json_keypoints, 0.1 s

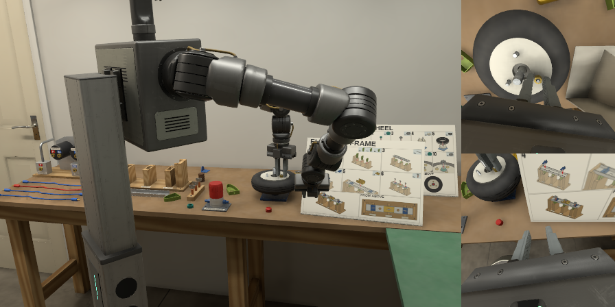R 553 -132 915, 45 54 -71, 76 -64 0, 30. L 634 120 911, 0 0 -100, 39 -92 0, 20. Base. Camera -381 -1099 1444, 51 81 -27, 84 -55 -5
{"right": {"points": [498.0, -196.6, 1000.5, 533.3, -115.7, 915.4, 571.8, -148.2, 915.4]}, "left": {"points": [634.4, 119.9, 1030.6, 641.8, 101.6, 910.5, 626.2, 138.6, 910.6]}, "base": [0.0, 0.0, 0.000]}

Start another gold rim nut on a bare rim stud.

{"right": {"points": [497.8, -196.4, 1000.6, 533.1, -115.5, 915.6, 571.7, -148.0, 915.6]}, "left": {"points": [634.0, 120.0, 1030.6, 641.5, 101.7, 910.6, 625.9, 138.7, 910.7]}}
